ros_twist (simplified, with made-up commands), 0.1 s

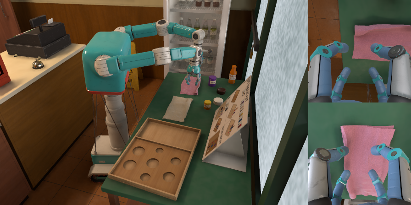R 570 -60 69, 0 -1 -100, -54 84 -1, 54, tips 0 -34 123, 34 0 123, 0 34 124, -34 0 123. L 606 120 114, -1 0 -100, 55 -83 -1, 55, tips 0 34 124, 34 0 123, 0 -34 123, -34 0 123. Base. Camera 389 -1470 841, -5 83 -55, 100 4 -3

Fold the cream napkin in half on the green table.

right_twist: {linear: {x: 0.000, y: 0.000, z: 0.000}, angular: {x: 0.00, y: 0.00, z: 0.00}}
right_gripper: {position: 0.054}
right_thumb: {thumb_x: 0.000, thumb_y: 0.000, thumb_z: 0.000}
right_index: {index_x: 0.000, index_y: 0.000, index_z: 0.000}
right_middle: {middle_x: 0.000, middle_y: 0.000, middle_z: 0.000}
right_ring: {ring_x: 0.000, ring_y: 0.000, ring_z: 0.000}
left_twist: {linear: {x: 0.000, y: 0.000, z: 0.000}, angular: {x: 0.00, y: 0.00, z: 0.00}}
left_gripper: {position: 0.055}
left_thumb: {thumb_x: 0.000, thumb_y: 0.000, thumb_z: 0.000}
left_index: {index_x: 0.000, index_y: 0.000, index_z: 0.000}
left_middle: {middle_x: 0.000, middle_y: 0.000, middle_z: 0.000}
left_ring: {ring_x: 0.000, ring_y: 0.000, ring_z: 0.000}
cmd_vel: {linear: {x: 0.078, y: 0.010}, angular: {z: -0.16}}
